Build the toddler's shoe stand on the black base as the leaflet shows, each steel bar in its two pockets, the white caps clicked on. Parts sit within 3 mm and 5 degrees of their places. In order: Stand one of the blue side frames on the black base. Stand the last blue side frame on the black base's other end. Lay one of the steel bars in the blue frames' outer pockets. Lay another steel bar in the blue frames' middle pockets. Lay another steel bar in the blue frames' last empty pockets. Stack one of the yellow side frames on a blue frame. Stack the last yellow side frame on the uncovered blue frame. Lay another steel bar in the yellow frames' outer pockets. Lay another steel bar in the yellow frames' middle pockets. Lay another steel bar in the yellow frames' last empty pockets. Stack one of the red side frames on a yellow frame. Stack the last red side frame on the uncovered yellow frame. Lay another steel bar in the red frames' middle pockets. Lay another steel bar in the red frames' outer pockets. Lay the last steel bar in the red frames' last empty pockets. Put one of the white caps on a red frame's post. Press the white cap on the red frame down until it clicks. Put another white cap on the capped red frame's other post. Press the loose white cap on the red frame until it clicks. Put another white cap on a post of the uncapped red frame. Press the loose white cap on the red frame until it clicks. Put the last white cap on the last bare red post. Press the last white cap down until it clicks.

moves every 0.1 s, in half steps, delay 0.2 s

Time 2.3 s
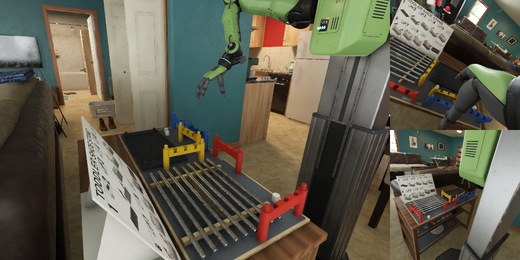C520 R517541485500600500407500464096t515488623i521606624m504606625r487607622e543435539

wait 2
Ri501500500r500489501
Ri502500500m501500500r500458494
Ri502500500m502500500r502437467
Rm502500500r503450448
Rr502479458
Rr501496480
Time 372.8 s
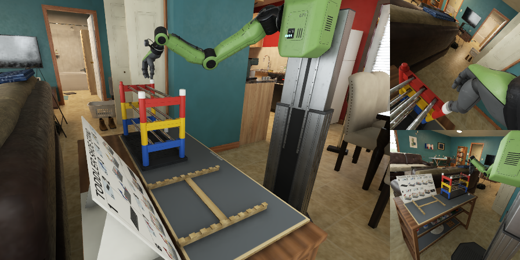C520 R434526535498600499434500575032t513525624i521572625m504572625r490541566e515503546

R504530505502502499500t501491502
R507534506t502492501
R507536506t502495500
Rt503501499
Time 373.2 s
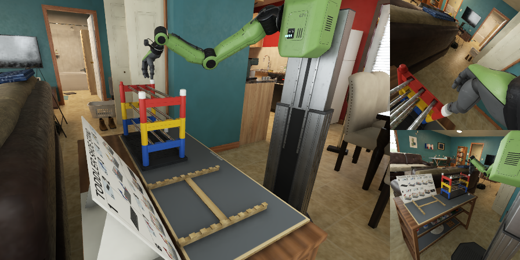C520 R435526535498600499434500575040t513518625i521572625m504572625r490541566e515503546

Rt503509498
Rt505515498
Rt506518497
Rt508513499
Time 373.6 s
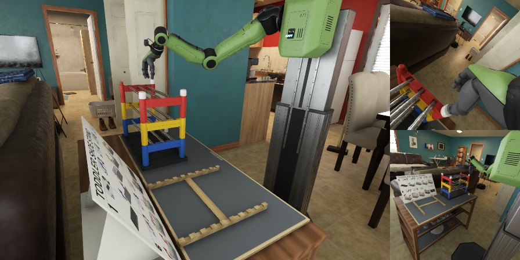C520 R435526535499600498434501575036t512521623i521572625m504572625r490541566e515503545

hold
R498526507t507502501
R498508505
R497488503
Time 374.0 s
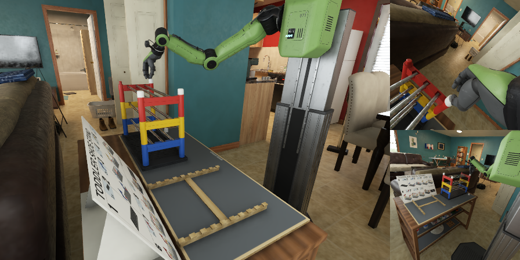C520 R436527536498600499434499575016t515542619i521572625m504572625r490541566e516503547

R496454501
R503428501t501499501
R517464506504496500500
R529530510511494500500
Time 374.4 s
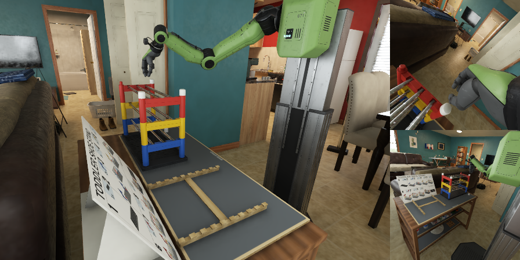C520 R434522536499600500434499575019t520538621i521572625m504572625r490541566e515502547

R535582513513492501500
R535596513510494503500
R538600510508492504500
R544620509504492500500
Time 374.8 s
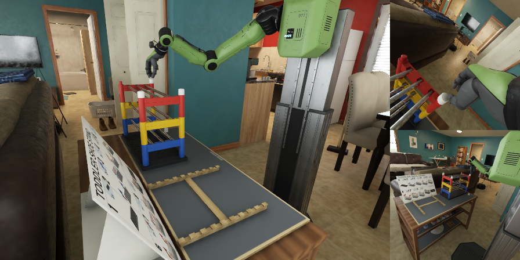C520 R440527538497600506431493572014t520543619i521572625m504572625r490541566e518505551

R537640508502490495500
R523640504500488494500
R516608496496486495500
R520598490496484495500
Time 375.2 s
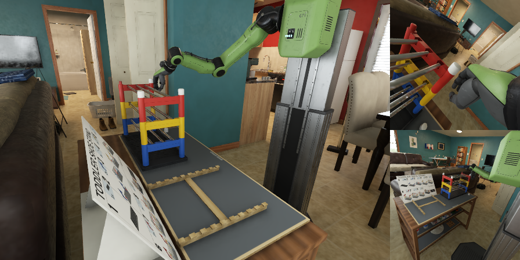C520 R448552540496600509426491567018t520540621i521572625m504572625r490541566e532515560

R517598487494482496500
R509604490494482496500
R508608493492484495500
R516604496492484496500
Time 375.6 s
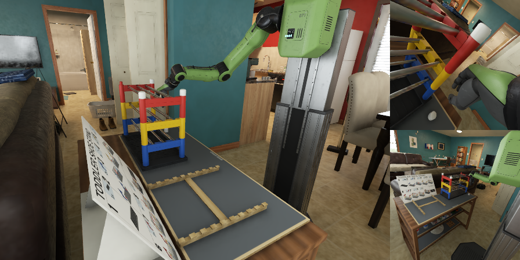C520 R451572538498600505418496557019t520538621i521572625m504572625r490541566e538521558

R518588497495484498500
R515568499497484499500
R506546498498486501500
R502530499498490501500
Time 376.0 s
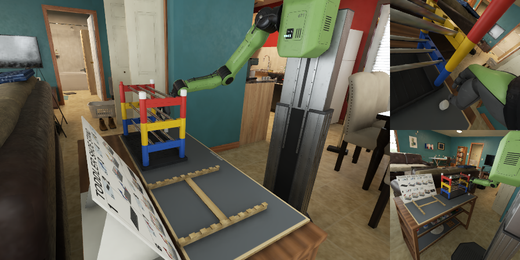C520 R454591537500600501412500548019t520538621i521572625m504572625r490541566e542525555

R500514500500494500500
hold
R500498500
hold
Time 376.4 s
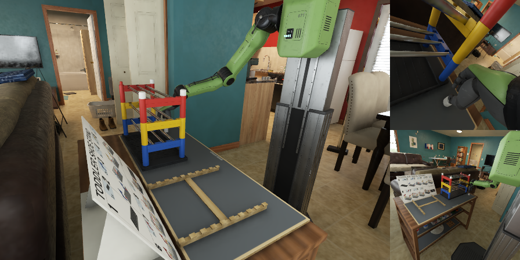C520 R455595537500600500410500543019t520538621i521572625m504572625r490541566e543525555

hold
hold
hold
R508504499t495484503i502499500m502499500
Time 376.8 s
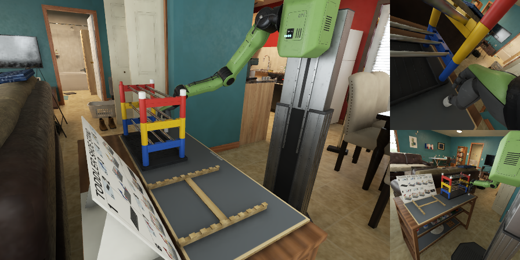C520 R454595537500600500410500543019t520538621i521572625m504572625r490541566e543525555

R513508500498496501500
R512518498498492501500
R504524499500490500500i501500500
R502528499500490500500
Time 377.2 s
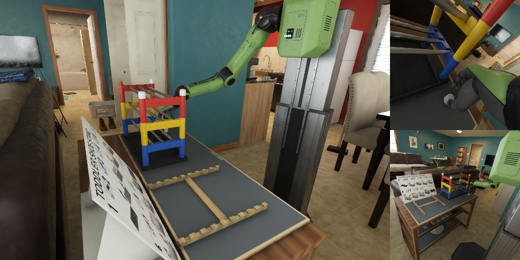C520 R456596537500600500409500541033t516524624i523572625m506572625r490541566e544526556

R500526500500492500500
R500520500500494500500
R500512500500496500500
hold
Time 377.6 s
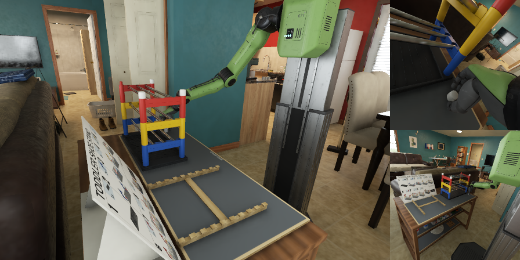C520 R456601537500600500407500536034t515522624i524572625m506572625r490541566e544527555

hold
hold
Rt501513500i498494500m498494501
hold
Ri498494501m498493501
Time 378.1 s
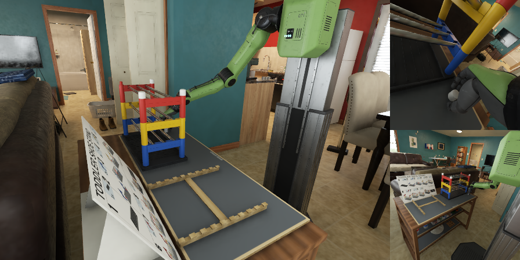C520 R456602537500600500406500535030t515525624i523571626m506570625r490541566e544527554

Ri499494500m499492499
Rt500504500i499494500m500491499
Rt500508499i499494500m500491499
Rt500512497i499494500m501491498
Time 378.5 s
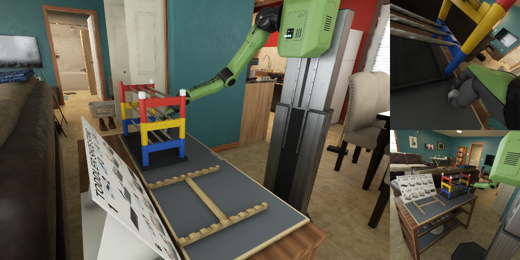C520 R456602537500600500406500535017t516532625i521565626m503563626r490541566e544527554

Rt500516496i499492499m501489496
Rt499516495m501487494
Rt499516495i500492498
hold
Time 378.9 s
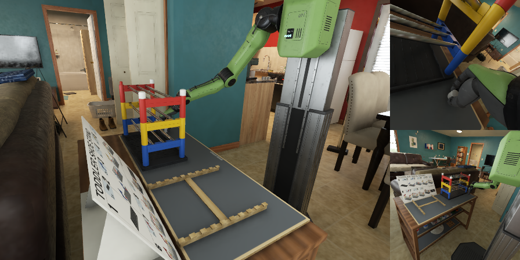C520 R456602537500600500406500535015t516532626i521563627m503561627r490541566e544527554

hold
R500482500500506500500
R500460500500514500500
R495434504503520501500
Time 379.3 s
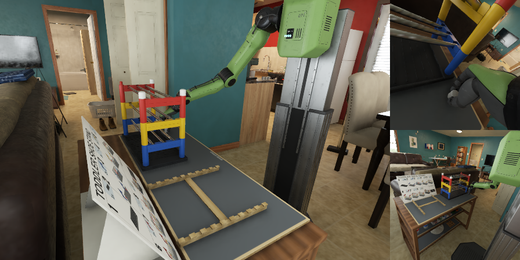C520 R456602537500600500406500535014t516532626i521563627m503560627r490541566e544527554

R491418510506522500500
R480406522513516500500
R474404529518510497500
R473402536520506497500
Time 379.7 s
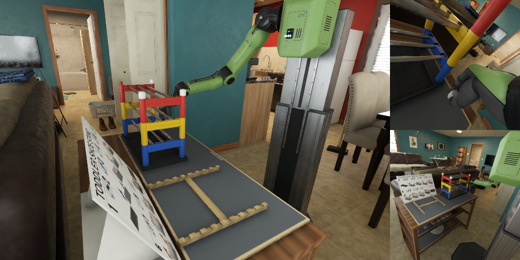C520 R454586540500600504412498548014t517532625i521563627m503560627r490541566e542524559

R473402536521506499500
R479400535521506499500
R481398530518506497500
R479396525516504498500
